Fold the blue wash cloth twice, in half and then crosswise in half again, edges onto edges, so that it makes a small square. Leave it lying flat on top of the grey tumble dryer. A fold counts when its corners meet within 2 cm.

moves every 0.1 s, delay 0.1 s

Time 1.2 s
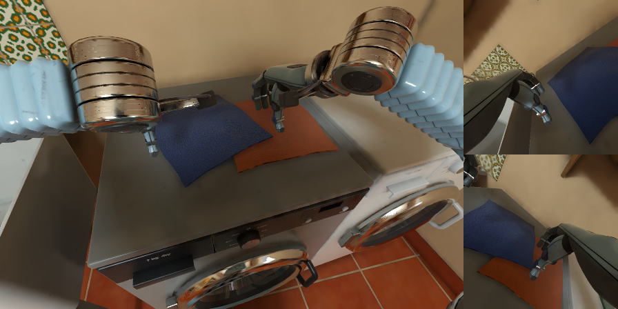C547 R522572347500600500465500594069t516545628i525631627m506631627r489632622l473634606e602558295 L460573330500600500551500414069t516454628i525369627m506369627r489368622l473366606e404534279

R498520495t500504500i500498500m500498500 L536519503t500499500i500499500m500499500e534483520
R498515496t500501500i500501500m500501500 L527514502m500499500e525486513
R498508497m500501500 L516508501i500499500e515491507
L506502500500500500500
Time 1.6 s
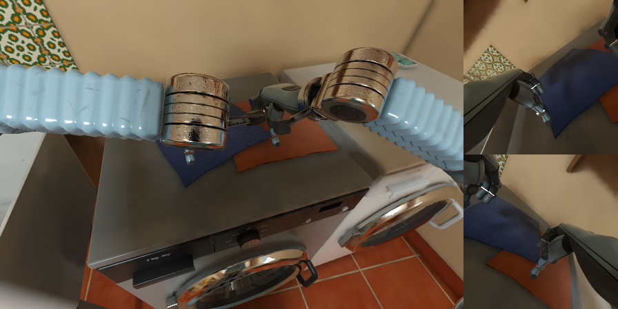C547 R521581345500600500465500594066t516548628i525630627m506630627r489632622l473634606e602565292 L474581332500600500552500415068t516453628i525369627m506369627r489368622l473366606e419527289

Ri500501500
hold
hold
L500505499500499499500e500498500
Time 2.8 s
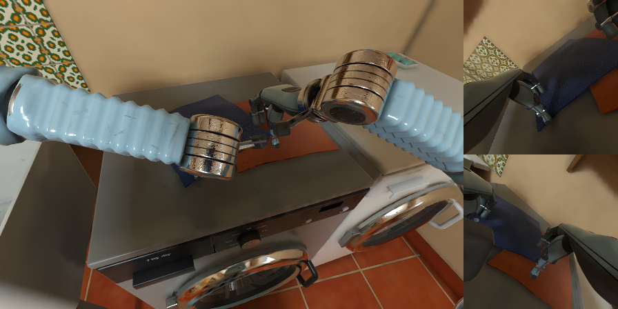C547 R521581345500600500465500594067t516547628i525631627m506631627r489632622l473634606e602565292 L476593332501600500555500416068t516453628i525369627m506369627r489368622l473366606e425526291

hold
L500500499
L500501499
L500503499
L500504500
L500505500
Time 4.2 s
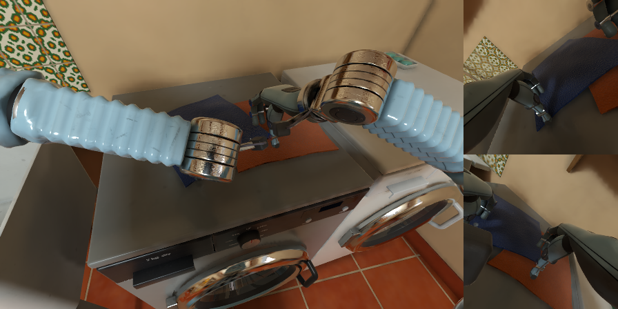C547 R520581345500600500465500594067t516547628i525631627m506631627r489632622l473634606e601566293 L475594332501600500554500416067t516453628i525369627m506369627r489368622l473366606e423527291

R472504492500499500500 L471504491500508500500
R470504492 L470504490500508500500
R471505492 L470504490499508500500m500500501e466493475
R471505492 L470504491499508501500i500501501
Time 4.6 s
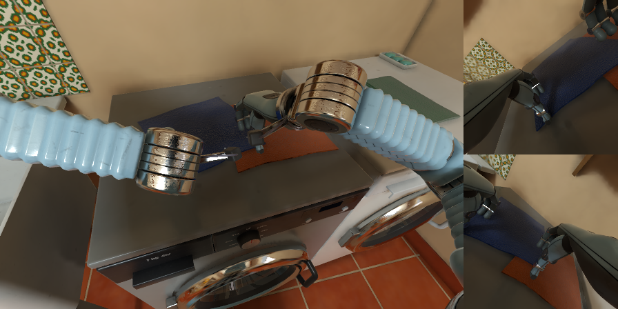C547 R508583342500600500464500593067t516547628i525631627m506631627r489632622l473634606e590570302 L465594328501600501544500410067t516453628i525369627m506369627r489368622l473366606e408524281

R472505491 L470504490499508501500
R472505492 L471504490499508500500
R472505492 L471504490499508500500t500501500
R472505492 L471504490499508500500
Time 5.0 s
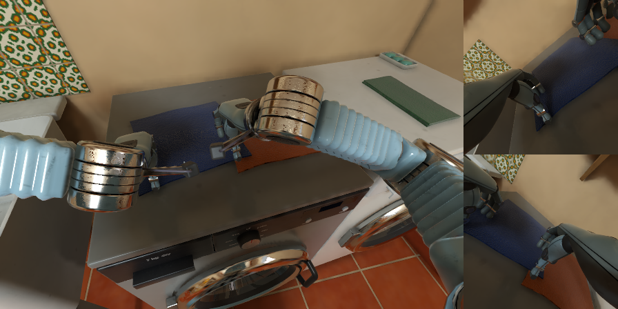C547 R496585338500600500464500593067t516547628i525631627m506631627r489632622l473634606e576573308 L453594325501600501532500405067t516453628i525369628m507369628r489368622l473366606e394522267

R474504492 L472504490499507500500e477493463
R478504494 L476504491499506500500e482493467
R488502496 L486504495e490499481
R496501499 L494504497
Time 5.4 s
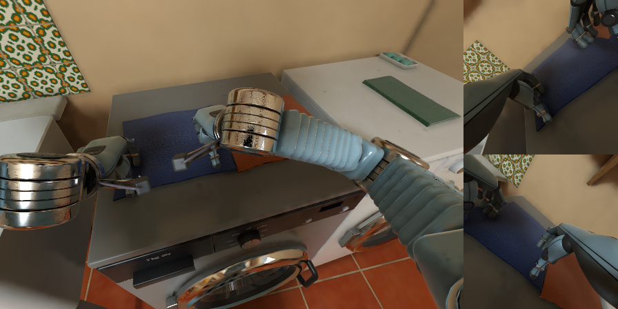C546 R487587335500600500464500593067t516547628i525631627m506631627r489632622l473634606e568575311 L444593322501600501523500403067t516453628i525369628m507369628r489368622l473366606e387520256

R500500500
hold
R500501500 Lm500501500
R501507500
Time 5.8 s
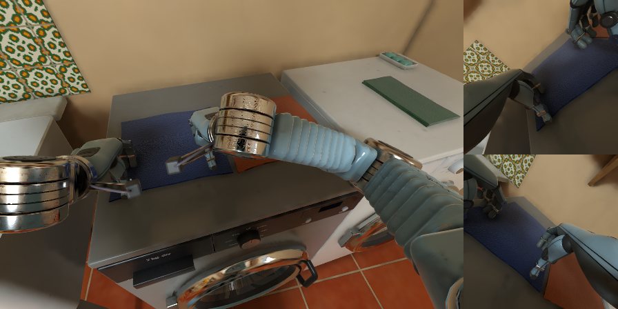C547 R486587335500600500464500593067t516547628i525631627m506631627r489632622l473634606e567576311 L442594322501600500522500402067t516453628i525369628m507369628r489368622l473366606e386520254

R502512499500500501500
R502514499500501501500 Li500500499
R502513499 Lt499500500
R501508499 L499504499
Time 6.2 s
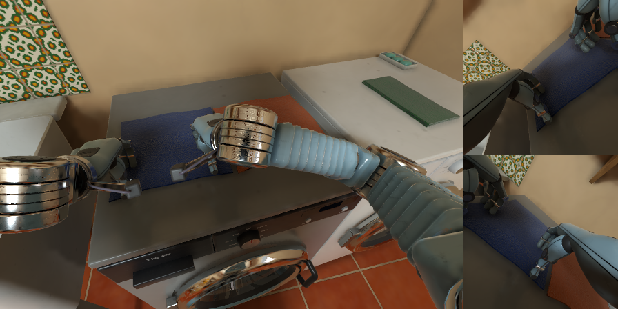C547 R486592335499600500465500594067t516547628i525631627m506631627r489632622l473634606e569578309 L442594322501600500522500402067t516453628i525369627m507369627r489368622l473366606e386520254

hold
R500501500 Li500500501
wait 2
R500501500t500499500 Lm500500499
R500502500
hold
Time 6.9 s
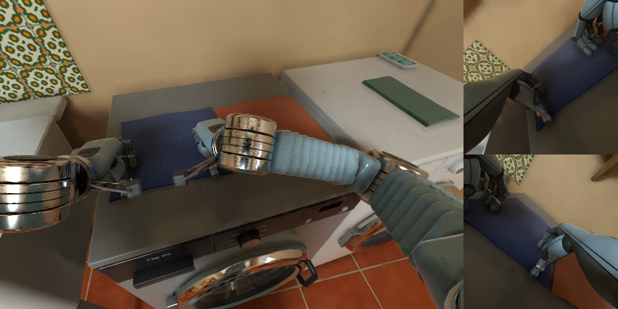C547 R487594335499600500465500594067t516547628i525631627m506631627r489632622l473634606e570579308 L442594322501600500522500402067t516453628i525369627m507369627r489368622l473366606e386520254

R500502500 Lm500500501
hold
Lt500499500
hold
Li499500500
Lm499500500
hold
Rt500504500i500495500m500495500r500495500l500495500 Lt500495500i500505500m500505500r500505500l500505500
R500503500
Rt500505500i500495500m500495500r500495500l500495500 Lt500495500i500505500m500505500r500505500l500505500
Rt500505500i500495500m500495500r500495500l500495500 Lt500495500i500506500m500505500r500505500l500505500
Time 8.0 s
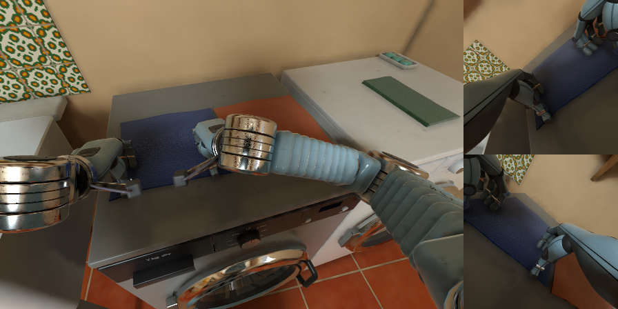C546 R487594335499600500465500594062t516549628i525627627m506628627r489628622l473630606e570579308 L442594322501600500522500402061t516450628i525372627m506372627r489372622l473370606e386520254

Rt500505500i500495500m500495500r500495500l500495500 Lt500495500m500505501r500505500l500505500
Rt500505499i500495500m500495500r500495500l500495500 Lt500495500i500506501m500505501r500505500l500505500
Rt500505499i500495500m500495500r500495500l500495500 Lt500495500i500506501m500505501r500505500l500505500
Rt500505499i500495500m500495500r500495500l500495500 Lt500495500m500505500r500505500l500505500
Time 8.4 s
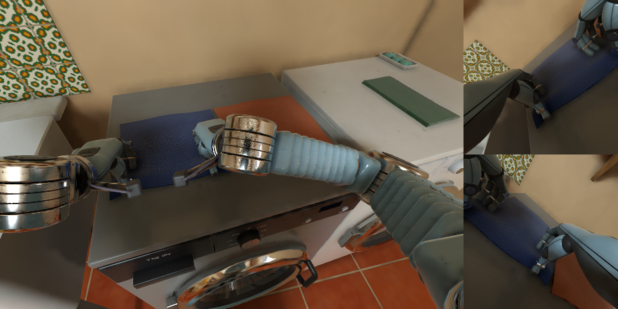C546 R487594335499600500465500594050t516556628i525622627m507622627r489621622l473623606e570579308 L442594322501600500522500402050t516444628i525378627m506378627r489379622l472376606e386520254

Rt500505499i500495500m500495500r500495500l500495500 Li500505500m500505500r500505500l500505500
Rt500505499i500495500m500495500r500495500l500495500 Lt501496500i500505500m500505500r500505500l500505500
Rt500505499i500495500m500495500r500495500l500495500 Lt501497499i500505500m500505500r500505500l500505500
Rt500505500i500495501m500495501r500495500l500495500 L499504499t500497499i500505500m500505500r500505500l500505500
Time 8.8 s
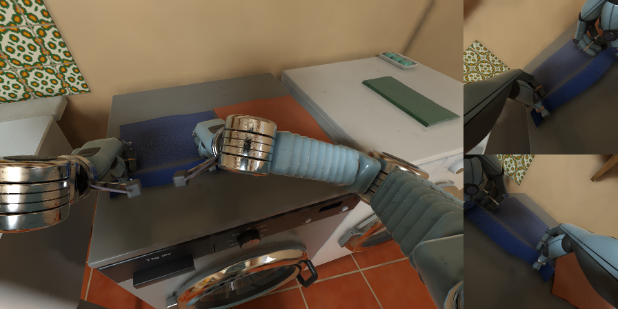C546 R487594335499600500465499594037t516563627i525617627m507617627r489616622l473617606e570579307 L442594322501600500522500402042t516441628i525382627m507382627r489384622l472382606e386520254

Rt500505502i500495501m500495501r500495500l500495500 Lt500502500i500505500m500505500r500505500l500505500
Rt500505500i500495501m500495501r500495500l500495500 Li500505500m500505500r500505500l500505500
R501503500t500506499i500495500m500495500r500495500l500495500 Li500505500m500505500r500505500l500505500
Ri499494500m500495500r500495500l500495500 Li500505500m500505500r500505500l500505500
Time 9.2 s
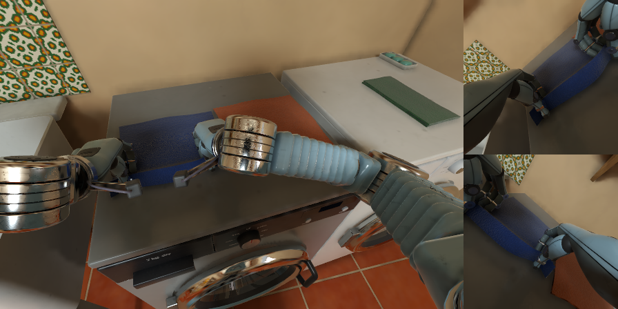C547 R487594335499600500465499594025t516570628i525611628m507612627r489609622l473611606e570579307 L442594322501600500522500402036t516440627i525387627m507388627r489390622l472389606e386520254

Ri499494500m500495500r500495500l500495500 Li500505501m500505500r500505500l500505500
Ri500495500m500495500r500495500l500495500 Li500505501m500505500r500505500l500505500
Ri500495500m500495500r500495500l500495500 L498504499i499505501m500505500r500505500l500505500
Ri500495500m500495500r500495500l500495500 Li499505500m500505500r500505500l500505500
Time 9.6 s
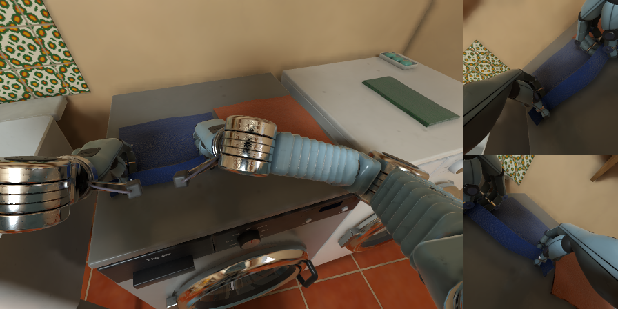C547 R487594335499600501465499594014t517575627i525606627m507606627r489603622l472605606e570579307 L442594322501600500522500402032t516442627i525393627m507393627r489397622l472395606e386520254

Rt500505499i500495500m500495500r500495500l500495500 Li500505500m500505500r500505500l500505500
Rt500505500i500495500m500495500r500495500l500495500 Li500505500m500505500r500505500l500505500
R501503500i499494500m500495500r500495500l500495500 L499504498t500505498i500505500m500505500r500505500l500505500
Rt500498499i499494500m500495500r500495500l500495500 Li499505501m500505501r500505500l500505500
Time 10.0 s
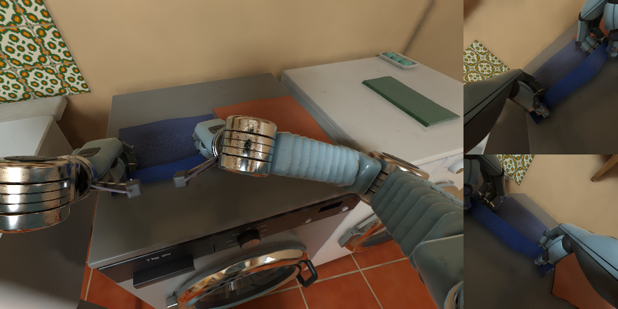C547 R487594335499600500465499594008t516577627i526601627m507601627r489597622l472598606e570579307 L442594322501600500522500402025t516440629i525398627m507399627r489403622l472402606e386521254

Rt500498499i499499500m500495500r500495500 Lt500504500i499505501m500505501r500505500l500504500
Rm499495500 Li500505500m500505500
Rt500496501m499494500 L498505498i500505500m500506500
Rm500498500 Li500505500m500506500
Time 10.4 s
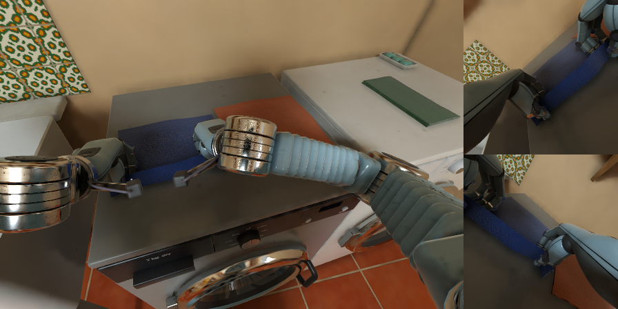C547 R486594335499600500465499594007t516574627i525599627m507596627r489591623l472593606e570580307 L442594322501600501522500402025t516445628i525403627m507404627r489409622l472407606e386521254

Rt500504499i500499500m500501500r500502500l500502500 Li500505501
Rt500508498i500497500m500500499 Lt500499500m500501500
Rt501509497 Lt500485500i499501500m499501500
Ri499496499m500498500 Lt501478497i499502499m499502500
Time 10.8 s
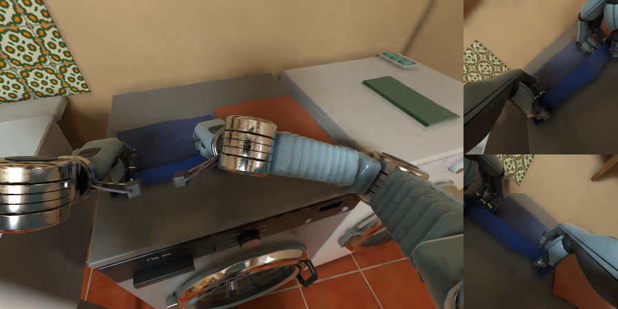C547 R486594335499600500465499594007t516574627i525599627m506596627r489592623l472595606e570580307 L442594322501600501522500402020t516445628i526408627m507410627r489410622l472407606e386521254

Lt501480496i499503499m500503500
hold
R501503500 Lm500502500
hold
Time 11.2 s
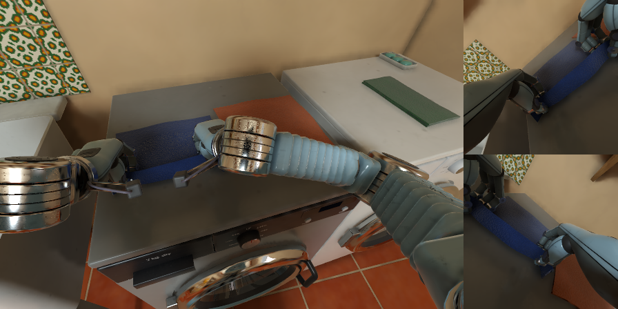C546 R486594335499600500465499594005t516576626i525598627m507596627r489593623l472595606e570580307 L442594322501600500522500402004t516429627i525407626m507410626r489410622l472407606e386521254

hold
hold
R503494496495500498500 L500495494495500499500
R504484492490499496500e493481515 L503485489490500498500
R504475492487498495500e493465522 L504476489487500497500
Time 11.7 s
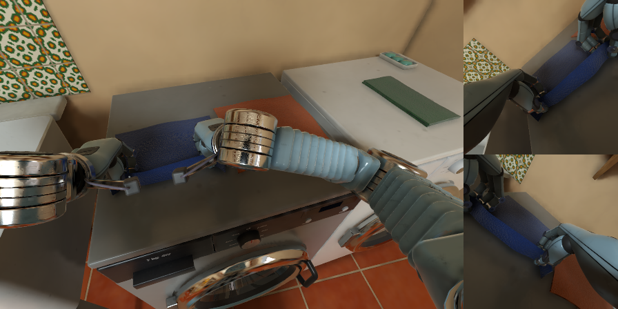C547 R487593333500600495464505593004t517576626i524597627m507596627r489593623l472595606e569579308 L443593320502600495522495403003t517428626i525407627m507410627r489410622l472407606e386519253

R504470496485498494500e494455524 L504471493485500497500
R499469507484498494500e493450522 L499470506484500496500
R494471520483499494500e491450519 L494472519483500495500
R491480531483500494500e489455514 L491479531482500494500
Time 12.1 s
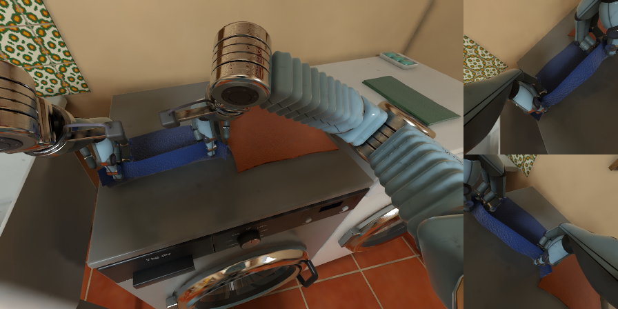C547 R488580333509596474463528589004t517576626i524597626m507596627r489593623l472595606e566561317 L444581319508596474521473406002t517428626i525408627m507410627r489410622l472407606e388509251

R490490537483500495500e486462511 L489490537483500494500
R490502540483500495500e484470508 L489502539484500495500
R491511539485501496500i500498500e479482506 L489512538485500495500
R493517533489501497500e478494504 L491518532488500496500
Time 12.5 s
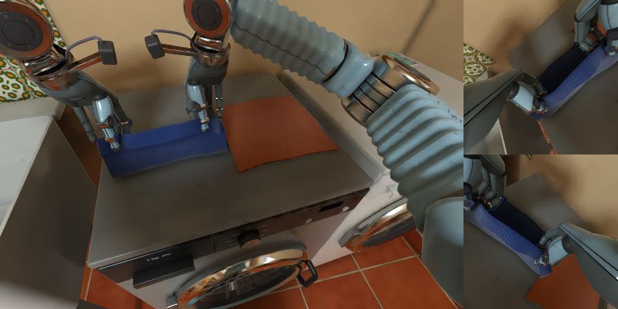C547 R484578347517585449466553578004t517576626i524597626m507596627r489593623l472595606e559545323 L440578333515585450518448417002t517428626i525408627m507410627r489410622l472407606e394507261

R495520525492500498500 L493521524492500497500
R496519518494500498500 L495519517494500498500
R497516514496500498500 L495516513496500499500
R498509508 L497510507498500500500
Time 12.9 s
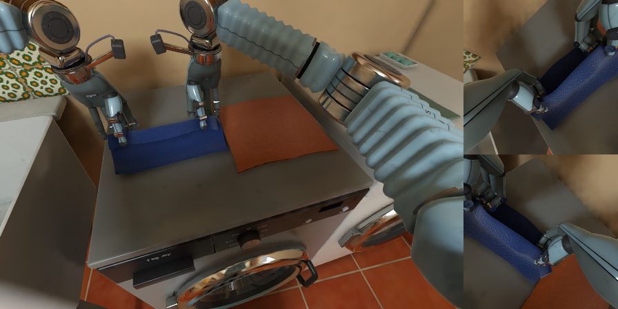C547 R481586357520576439469564570004t517576626i525597627m507596627r489593623l472595606e550544324 L438586343519577439515436425002t517428626i525408627m507410627r489410622l472407606e402515273

R500503503
L499500499
hold
hold
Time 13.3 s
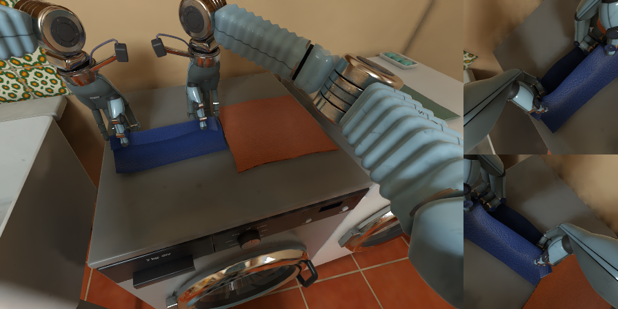C547 R481587358520576438469565570004t517576626i525597627m507596627r489593623l472595606e548545324 L437587344519576438515435425002t517428626i525408627m507410627r489410622l472407606e403517275

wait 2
Rt500501500i500502500m500502500r500505500l500505501 Lt500497500i500498500m500496500r499495501l500495501
Rt499493502i500511501m500512501r500515501l499513502 Lt500503502i500486501m500485501r500488501l498484502
Rt500491502i500517501m500516501r500522500l500516501 Lt499514502i500479501m500482501r500476500l500478500
Rt500489500i500515500m500516500l499518499 Lt500508500i500481500m500480500l501482499
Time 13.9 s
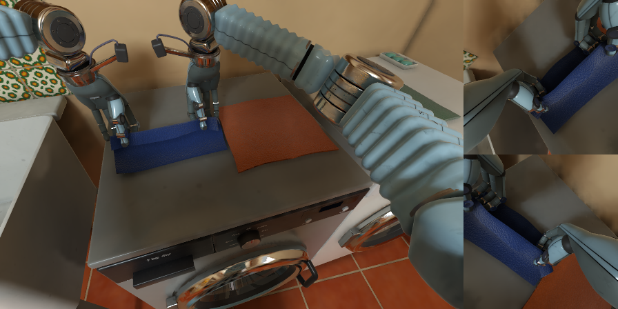C547 R481587359520576439469565570009t517575627i525601627m507600627r489599623l472601607e548545324 L437587344519576438515435425007t517428627i525403627m507405627r488404623l471401607e403517275

Rt500491500r500510499l501512498 Lt499509500i499489500l502489498
Rt499491500 Lr500495499
Rt500498501 Lt500499500m500497500
Rt500497499 Lm500499500r500499500l500499500
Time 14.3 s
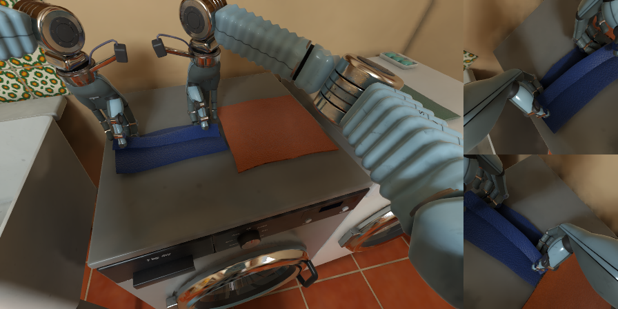C547 R481587359520576439469565570038t516561629i525616627m507616627r489616622l472619606e548545324 L437587344519576438515435425039t515440629i525384628m507385627r489385622l473382606e403517275

Rt501503498 Lt501496498
hold
hold
hold
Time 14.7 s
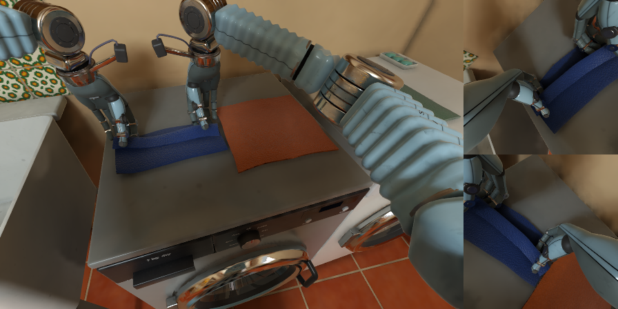C547 R481587359520576439469565570038t516561628i525616627m507616627r489617622l472619606e548545324 L437587344519576438515435425037t516437628i524384628m507384627r489384622l473381606e403517275

hold
R500499500 L500499501
R497495506501500501500 L498495507502500500500
R494491513504500502500 L496490514504499501500
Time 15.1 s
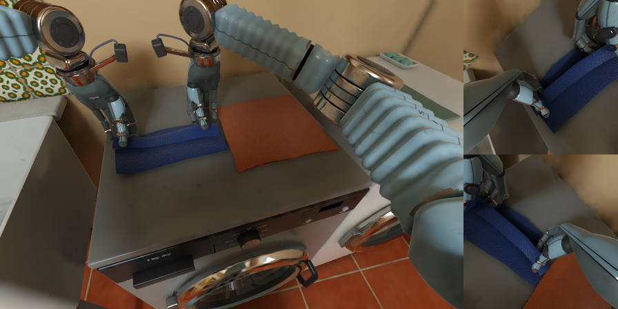C547 R481587359520576439469565570037t516562627i525616627m507616627r489617622l472619606e548545324 L437587344519576438515435425037t516437628i524384628m507384627r489384622l473381606e403517275

R493485517507500503500 L494484517507499502500
R494479517509500503500 L494479517509500503500
R499473515512500504500 L496474514512502503500
R505471512514500505500 L498473510515505503500
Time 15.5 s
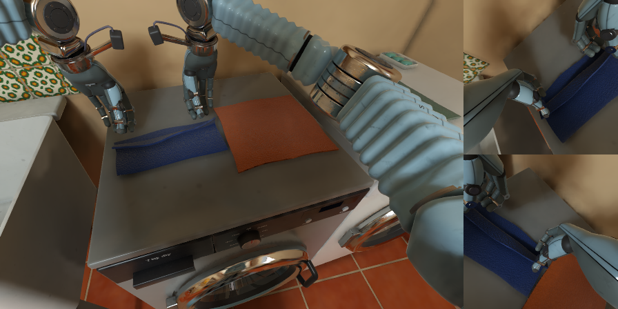C547 R478581366517582446467557575037t516562627i525616627m507616627r489617622l472619606e546541324 L435581352518582446517443420037t516437628i524384628m507384627r489384622l473381606e404515276

R513475509514499505500 L501478502514509503500
R520482506512499504500 L503486496511513502500e486492481
R525488503510499503500 L504493493509515500500
R526490502509499503500 L504495491508516500500
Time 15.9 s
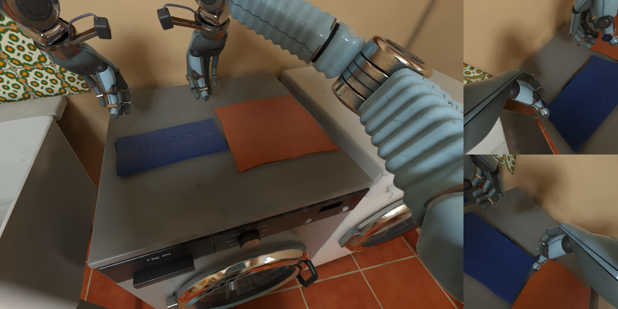C547 R483571371512592463463538585037t516562627i525616627m507616627r489617622l472619606e556539324 L434573354508592461508461408037t516437628i524384628m507384627r489384622l473381606e399511269

R526492501508499503500 L504496490508516500500
R527491502508499503500 L505496490508516500500
R527491502508499503500 L505497490508516500500
R526491502508500503500 L504496491508516499500
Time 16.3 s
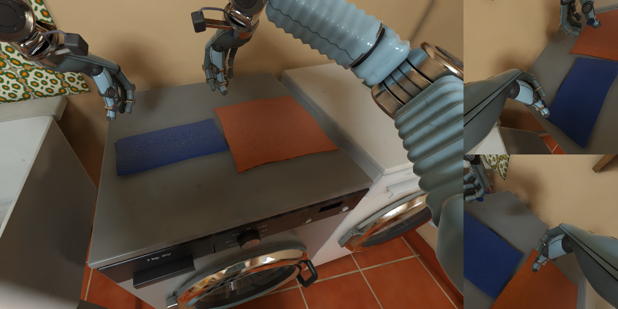C547 R494568373508597477460524588037t516562627i525616627m507616627r489617622l472619606e571540320 L436571351499596473485473405037t516437628i524384628m507384627r489384622l473381606e393512262

R526492501508499502500e530496486 L502497491507516499500
R525493501507498502500 L502499490507516499500
R524494500505497502500 L501503490505516499500
R523496498504496502500 L499504491504517498500
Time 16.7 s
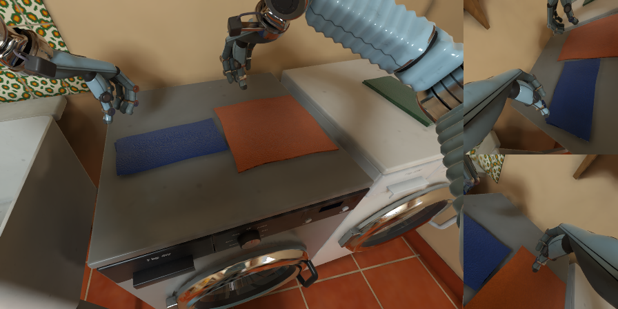C547 R505564374505599489458512590037t516562627i525616627m507616627r489617622l472619606e584539313 L437570347495599485461484409037t516437628i524384628m507384627r489384622l473381606e388515255

R522498498503495501500 L496506492503517498500e493512492
R521499497502495501500 L495507492503517498500e495511495
R521499497502495501500 L495508492502518497500
R520500496502494501500 L495509492502518497500
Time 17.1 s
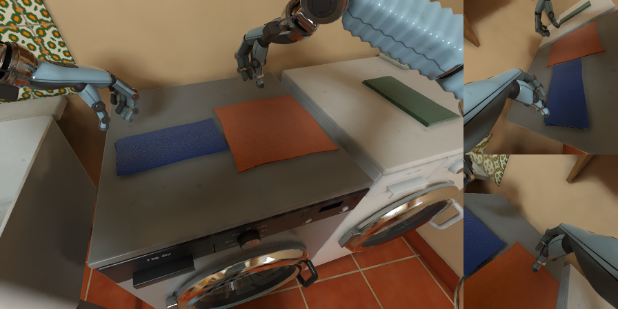C547 R515563373503600495451506587037t516562627i525616627m507616627r489617622l472619606e595538306 L436573344494600492439490421037t516437628i524384628m507384627r489384622l473381606e385520251

R520500496501494501500 L495509491502518498500
R520500496501494501500 L494509491502518498500
R521500496501494501500 L495509492502518498500
R520500496501495501500 L495509492502517498500
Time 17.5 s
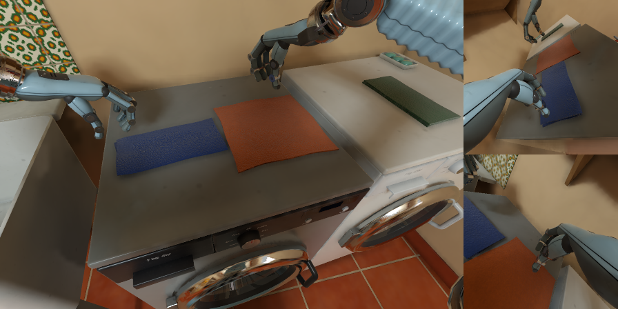C547 R524563372502600498443503582037t516562627i525616627m507616627r489617622l472619606e603536298 L433576341497600496420495441037t516437628i524384628m507384627r489384622l473381606e383528251

R519500497502495501500 L495508492502516498500
R517500497502495501500 L495507493502515498500
R511500498 L497505496501510499500
R504499499500499500500
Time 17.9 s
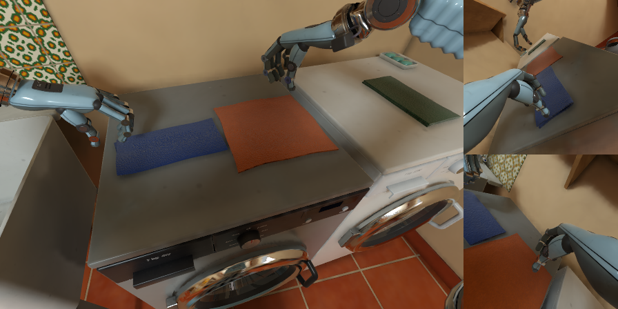C547 R532563371500600501437500577037t516562627i525616627m507616627r489617622l472619606e609533290 L431580338500600500407500462037t516437628i524384628m507384627r489384622l473381606e384534254

hold
hold
hold
hold
L500510499t500507500i500493500m500493500r500493500l500493500e500500500
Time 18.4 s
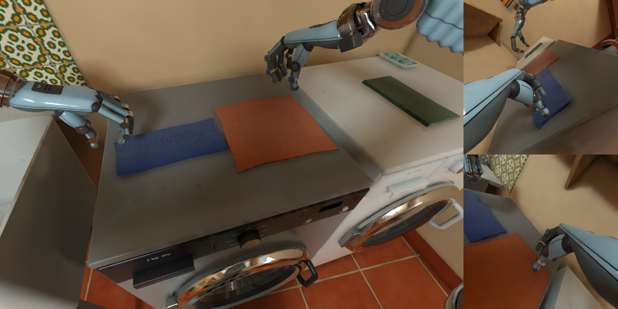C547 R533563370500600501436500577037t516562627i525616627m507616627r489617622l472619606e609532289 L431580337500600500406500466037t516437628i524384628m507384627r489384622l473381606e385535255

L500520499
L500525499t500506500
L499525499
L495519494500502499500
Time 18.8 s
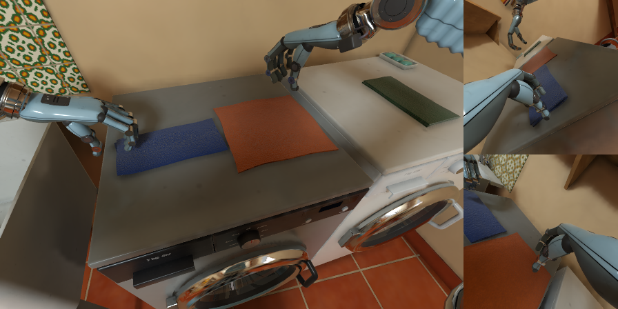C547 R533563370500600500436500577037t516562627i525616627m507616627r489617622l472619606e609532289 L431588337500600500406500465049t516444628i524378628m507378627r489377622l472374606e385537255

L489512490501504496500
L484508488503504491500
L482507489504502487500
L483507492504501485500i501501500
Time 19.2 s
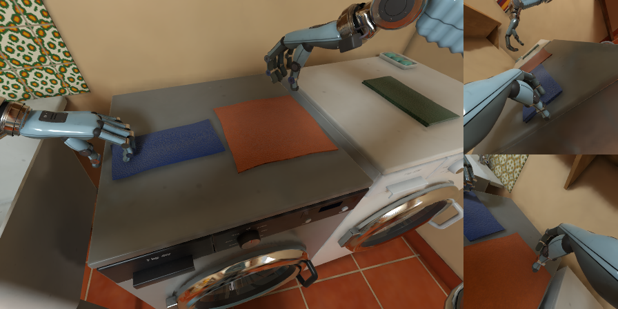C547 R533563370500600501436500577037t516562627i525616627m507616627r489617622l472619606e609532289 L428594334507600502405508470051t516444628i524376628m507377627r489377622l472374606e383543253

R500500500 L485508494505500485500
L487508496505500485500e504531496
L488507496504500486500e506531499
L492506497502500492500i500502499m499501500
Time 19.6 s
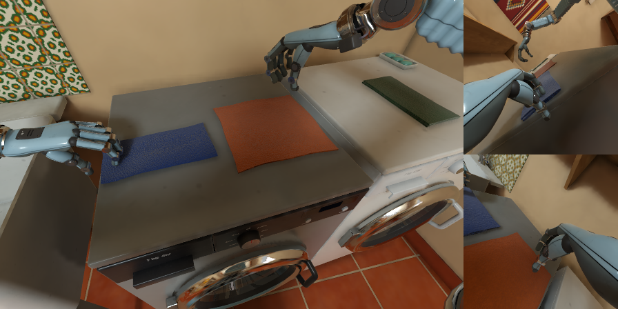C547 R533563370500600501436500577037t516562627i525616627m507616627r489617622l472619606e609532289 L422596332530595510409532472051t516444628i525376628m507376627r489377622l472374606e384554249

hold
Li500502500
hold
Lm500502501
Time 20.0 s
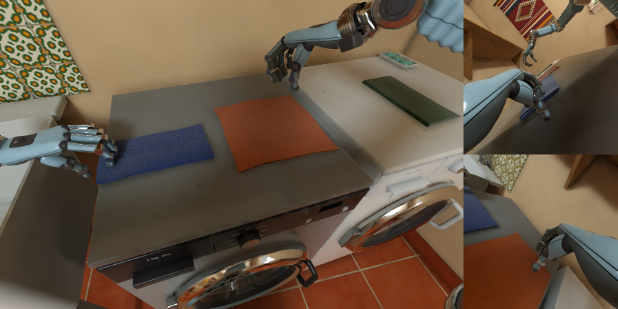C547 R533563370500600501436500577037t516562627i525616627m507616627r489617622l472619606e609532289 L421596331538592512412539473051t516444628i525377627m506376627r489377622l472374606e385558249

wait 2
Li499501500m500502500
hold
L502500501m500503500
L504499502e501503502
L505500503i500501501e502504502
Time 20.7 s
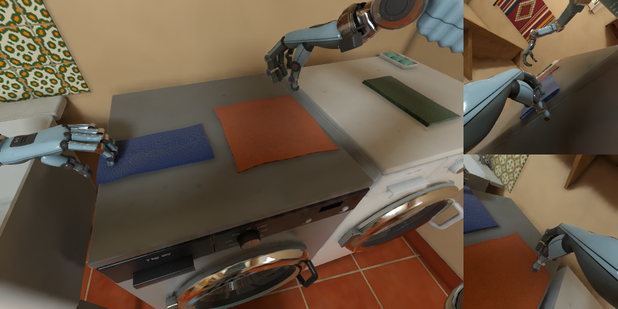C547 R533563370500600500436500577037t516562627i525616627m507616627r489617622l472619606e609532289 L421596331537592512412539473050t516444628i524378627m506378627r489377622l472374606e385558249

L505502502e502506502
L503504501m500500501e503507502
L501506500m501499501e503508502
L500506500i501499500e502506501
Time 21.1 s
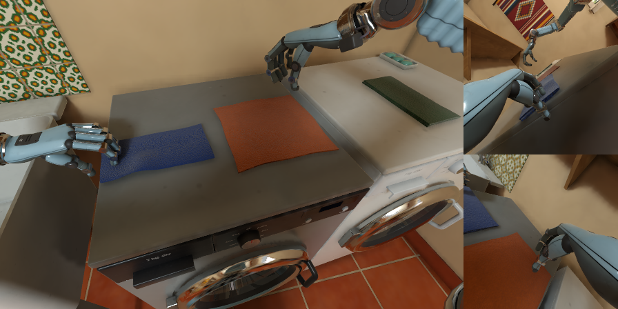C547 R533563370500600501436500577037t516562627i525616627m507616627r489617622l472619606e609532289 L423596332537592512412539473049t516444628i524379628m506379627r489377622l472374606e386561250

L499506500e502506501
L496506499m500499501
L494505497
R499500500
